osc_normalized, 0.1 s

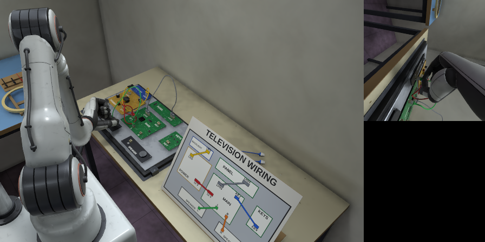R 427 455 67, 87 1 -49, -1 100 0, 0, tips 23 59 154, 27 74 156, 9 62 97, -14 57 87, -30 57 78. Base. Camera 9 -507 967, 47 58 -67, 78 -63 0

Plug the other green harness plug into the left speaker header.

[0.001, -0.003, -0.005, 0.006, 0.002, 0.000, 1.00, 0.000, 0.000, 0.000, 0.000, 0.000, 0.000, 0.000, 0.000, -0.007, 0.000, 0.001, -0.008, 0.000, 0.002, -0.006, 0.000, 0.000, 0.000]
